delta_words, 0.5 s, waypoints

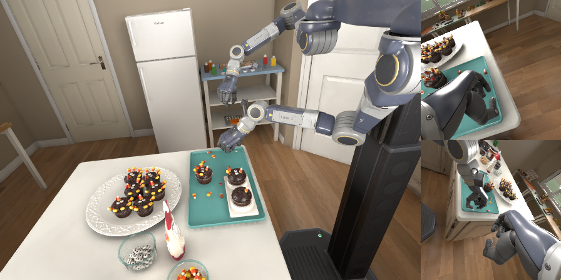R 56 427 1005, 0 100 0, -54 0 -84, 9, tips 18 30 107, 18 64 108, 6 43 74, -10 41 66, -22 39 60. L 35 559 844, 3 95 32, 99 -8 13, 9, tips 18 -30 106, 18 -64 108, 7 -43 74, -10 -40 66, -21 -39 60. Base. Camera 575, -5 52 86, 100 10 0

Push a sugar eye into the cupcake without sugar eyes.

R right 0 tipaway 0 open 1t500499500i500500501m500500500r500500500l500500500 L right 2 down 8 tipaway 0 open 1t500501500i500500500m500499500r500500500l500500500 B500500500
